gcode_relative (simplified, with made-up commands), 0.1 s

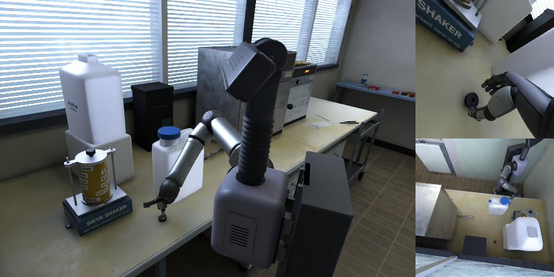R 418 -211 44, 0 0 -100, 66 -75 0, 50, tips 12 8 105, 18 70 105, 3 71 105, -11 71 102. Base. Camera -29 535 769, 31 -86 -41, -93 -36 5

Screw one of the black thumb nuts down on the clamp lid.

G91 G1 X0.2 Y0.1 Z-6.9 A0.0 B0.0 C0.0 S49.9
